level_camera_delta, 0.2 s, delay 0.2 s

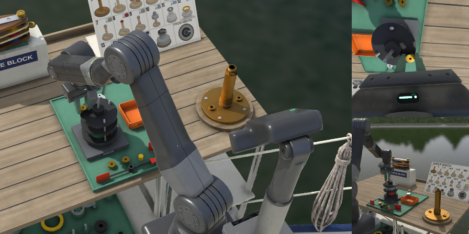R -205 1412 1238, 0 100 0, -82 0 -58, 24. Base. Camera 1580, 5 76 65, 100 -6 0

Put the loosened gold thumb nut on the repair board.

R508465479501530500477 B500500500
